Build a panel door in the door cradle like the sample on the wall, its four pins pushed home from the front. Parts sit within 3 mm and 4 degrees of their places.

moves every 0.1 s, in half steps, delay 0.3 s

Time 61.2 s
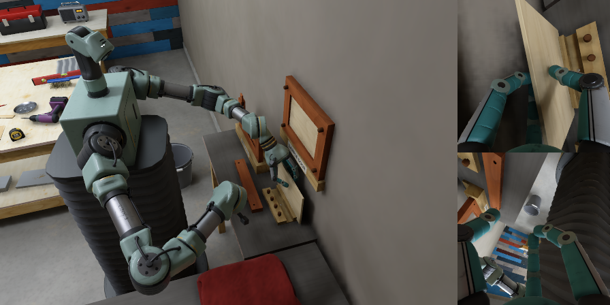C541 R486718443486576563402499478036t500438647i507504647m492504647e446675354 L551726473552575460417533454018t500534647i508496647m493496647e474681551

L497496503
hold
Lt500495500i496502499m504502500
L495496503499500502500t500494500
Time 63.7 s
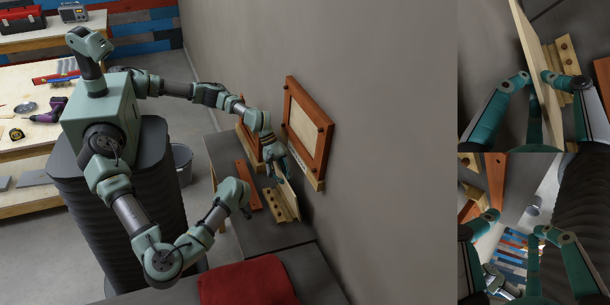C541 R491725457485577562402497480036t500438647i507504647m492504647e457683365 L542722471536580452409519462004t500519645i506502646m496502646e475677554

R548576633502498494500 L481404527499488502500
R537574608504498495500 L488376544501484503500
R523570572 L489350553500482500500
R511560539501500496500 L487336561502480501500
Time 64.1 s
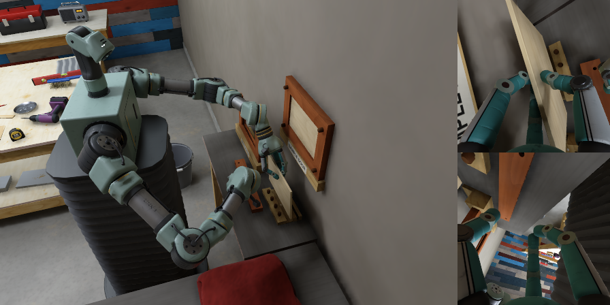C541 R499735477485577562402498480036t500438647i507504647m492504647e468694386 L538714472536580452410517461003t500519645i506502646m496502646e476672558

R503542516 L477330564500480500500
L469332570500482500500
R499508502 L455344582499488502500
R497502501 L443360599
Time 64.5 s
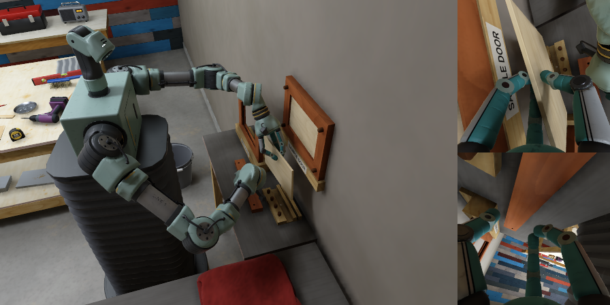C541 R503747489486577563402500478036t500438647i507504647m492504647e469701396 L537689481541581457415517451003t500519645i506502646m496502646e476656565

L434386622
L432412642499504502500
L435440658499508502500
L442458668499512502500
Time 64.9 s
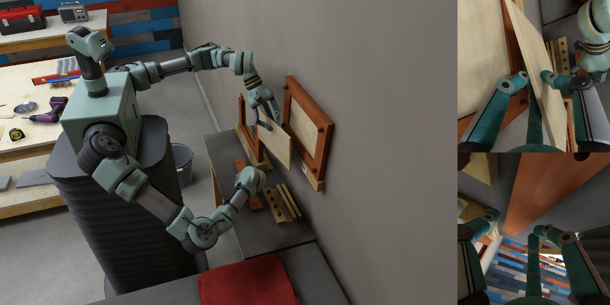C541 R504749489487577563402500479036t500438647i507504647m492504647e469701396 L531668493543581459417516446003t500519645i506502646m496502646e471640578

L452474676499516502500
L462486679499518502500
L470496679499518502500
L478500674499518502500
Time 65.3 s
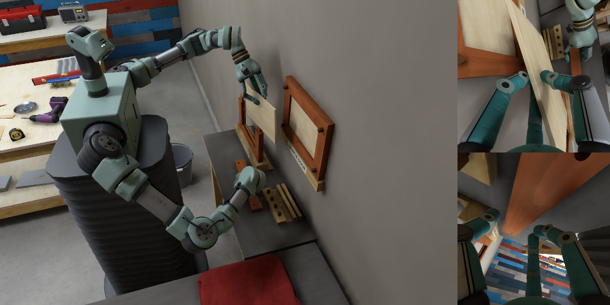C541 R504749489487577563402500479036t500438647i507504647m492504647e469701396 L521659517540581457415515449003t500519645i506502646m496502646e457637598

L484510655500518500500
L490520631500518500500
L494532586
L496538547500508500500
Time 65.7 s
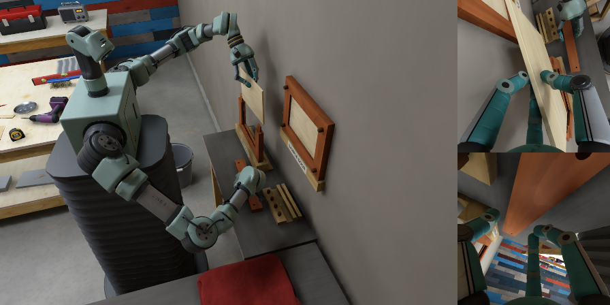C541 R504749490487577563402500479036t500438647i507504647m492504647e469701396 L517658545535581453411514458003t500519645i506502646m496502646e443642611

L497530516
L499520504
hold
hold
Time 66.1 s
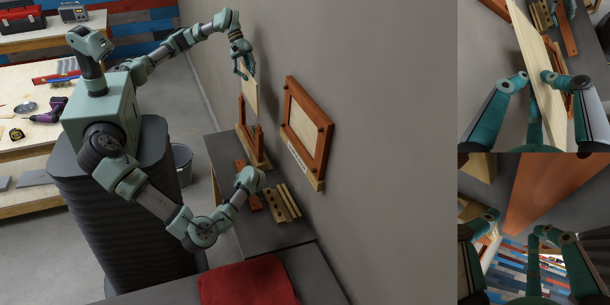C541 R504749490487577563402500479036t500438647i507504647m492504647e469701396 L516663559532580450408514464003t500519645i506502646m496502646e438646615

L496498499
hold
hold
hold
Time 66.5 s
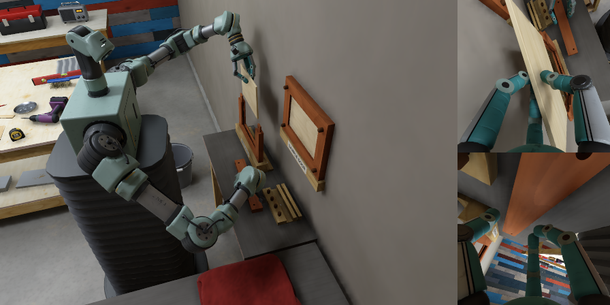C541 R504749490487577563402500479036t500438647i507504647m492504647e469701396 L516665559532580450408514464003t500519645i506502646m496502646e438646615

hold
L498496493
hold
L499496491
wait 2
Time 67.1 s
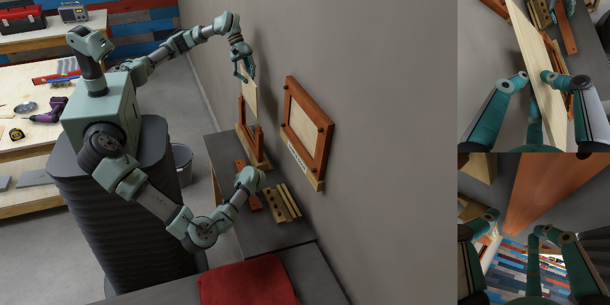C541 R504749490487577563402500479036t500438647i507504647m492504647e469701396 L516665559532581450408514464003t500519645i506502646m496502646e438647615

hold
L496496499
L496498499501500503500
L498502499503498505500
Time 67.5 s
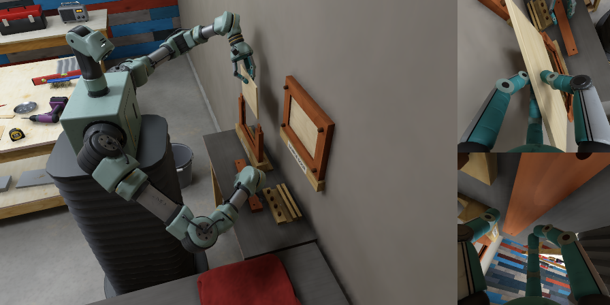C541 R504749490487577563402500479036t500438647i507504647m492504647e469701396 L516665558532581450408514464003t500519645i506502646m496502646e438646615

L500506500503496505500
L502508501502496507500
L502510501503496505500
L500510500
L499510497
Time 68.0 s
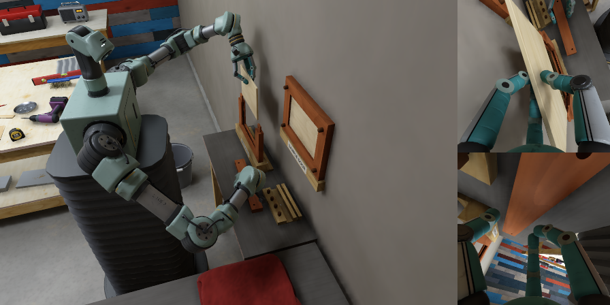C541 R504749490487577563402500479036t500438647i507504647m492504647e469701396 L516667559531582451408512463003t500519645i506502646m496502646e439646614

L497512497
L497512497
L496512499
L498512499
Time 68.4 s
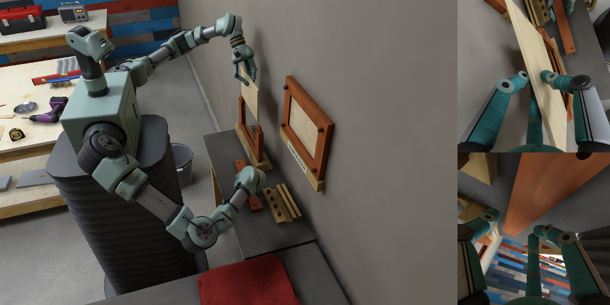C541 R504749490487577563402500479036t500438647i507504647m492504647e469701396 L516669559530583452408511462003t500519645i506502646m496502646e440647614

L498512499
L499512497
L497512497
L497512497
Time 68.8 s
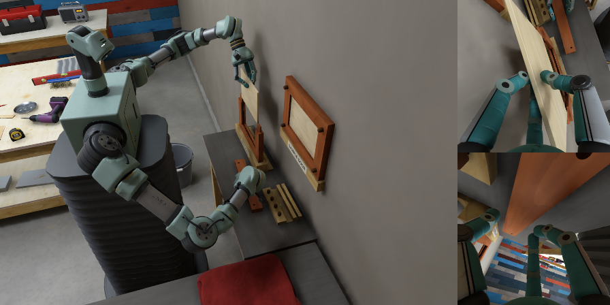C541 R504749490487577563402500479036t500438647i507504647m492504647e469701396 L516671559530583452408511462003t500519645i506502646m496502646e439648614

L497512497
L497510497
hold
hold
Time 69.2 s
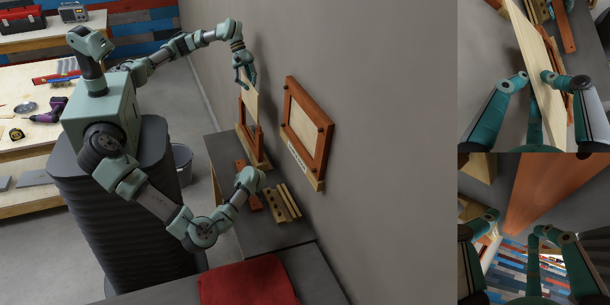C541 R504749490487577563402500479036t500438647i507504647m492504647e469701396 L516674559530583452408511462003t500519645i506502646m496502646e439649615

hold
hold
L498498499
hold
L498500499
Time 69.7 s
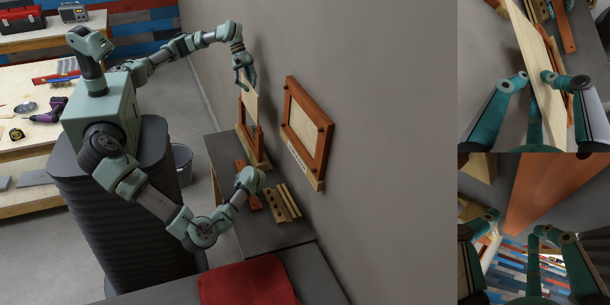C541 R504749490487577563402500479036t500438647i507504647m492504647e469701396 L516675559530583452408511462003t500519645i506502646m496502646e439650615

L499504497
L497508497
L497510497
L497512497
L499512497
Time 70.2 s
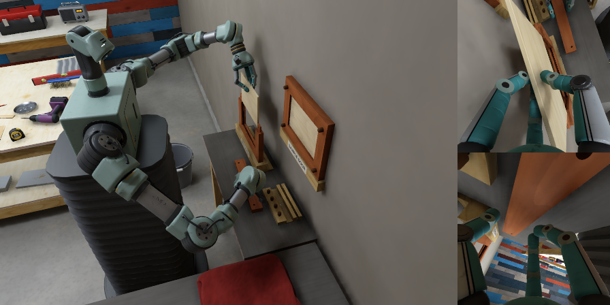C541 R504749490487577563402500479036t500438647i507504647m492504647e469701396 L517676559530583452408511462003t500519645i506502646m496502646e439651615

L499512497499500502500
L499510497
hold
L497502497
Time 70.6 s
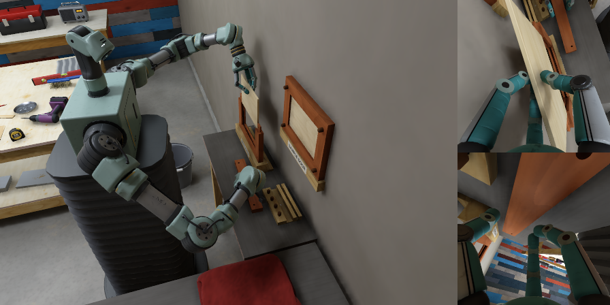C541 R504749490487577563402500479036t500438647i507504647m492504647e469701396 L517679559529583452408511462003t500519645i506502646m496502646e438652615

hold
hold
L498496499
hold
